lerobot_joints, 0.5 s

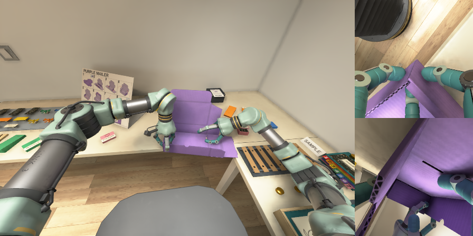R joints 35 48 -25 99 -108 86 17, 517 -202 46, 23 78 -58, -96 28 -1, 73, tips 0 -45 147, 38 22 146, -39 22 147. L joints 87 10 -91 83 -121 115 99, 468 1 35, -19 4 -98, 45 89 -5, 12, tips 0 20 141, 17 -11 141, 1 -2 138. Torso joints 270. Base. Head -7 40. Camera 107 -10 515, 76 -9 -65, -12 -99 0
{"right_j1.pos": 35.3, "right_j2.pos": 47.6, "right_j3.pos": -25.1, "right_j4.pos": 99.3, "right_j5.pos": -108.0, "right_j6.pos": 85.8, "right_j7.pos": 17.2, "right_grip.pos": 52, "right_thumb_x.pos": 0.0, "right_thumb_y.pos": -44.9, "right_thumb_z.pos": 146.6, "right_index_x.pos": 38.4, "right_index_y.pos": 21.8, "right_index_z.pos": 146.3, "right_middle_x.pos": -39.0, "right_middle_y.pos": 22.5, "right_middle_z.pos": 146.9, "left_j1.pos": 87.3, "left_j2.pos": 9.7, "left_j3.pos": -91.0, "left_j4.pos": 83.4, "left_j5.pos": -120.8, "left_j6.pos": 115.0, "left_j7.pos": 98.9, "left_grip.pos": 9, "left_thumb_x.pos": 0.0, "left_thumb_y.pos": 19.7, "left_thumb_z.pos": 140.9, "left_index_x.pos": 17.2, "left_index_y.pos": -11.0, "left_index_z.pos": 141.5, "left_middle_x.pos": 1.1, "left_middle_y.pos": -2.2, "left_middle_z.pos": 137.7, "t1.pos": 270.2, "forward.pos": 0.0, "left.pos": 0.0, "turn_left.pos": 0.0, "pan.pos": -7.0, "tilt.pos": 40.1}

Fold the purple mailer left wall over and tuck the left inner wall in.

{"right_j1.pos": 34.2, "right_j2.pos": 47.3, "right_j3.pos": -25.2, "right_j4.pos": 98.9, "right_j5.pos": -108.0, "right_j6.pos": 85.3, "right_j7.pos": 16.4, "right_grip.pos": 70, "right_thumb_x.pos": 0.0, "right_thumb_y.pos": -41.4, "right_thumb_z.pos": 145.5, "right_index_x.pos": 80.1, "right_index_y.pos": 35.8, "right_index_z.pos": 139.3, "right_middle_x.pos": -39.2, "right_middle_y.pos": 22.6, "right_middle_z.pos": 146.9, "left_j1.pos": 86.7, "left_j2.pos": 9.1, "left_j3.pos": -91.6, "left_j4.pos": 82.1, "left_j5.pos": -120.5, "left_j6.pos": 114.6, "left_j7.pos": 97.1, "left_grip.pos": 0, "left_thumb_x.pos": 0.0, "left_thumb_y.pos": 8.3, "left_thumb_z.pos": 136.7, "left_index_x.pos": -2.8, "left_index_y.pos": 1.4, "left_index_z.pos": 130.3, "left_middle_x.pos": 7.7, "left_middle_y.pos": 4.7, "left_middle_z.pos": 130.0, "t1.pos": 269.5, "forward.pos": 0.0, "left.pos": -0.2, "turn_left.pos": 0.0, "pan.pos": -7.0, "tilt.pos": 40.1}
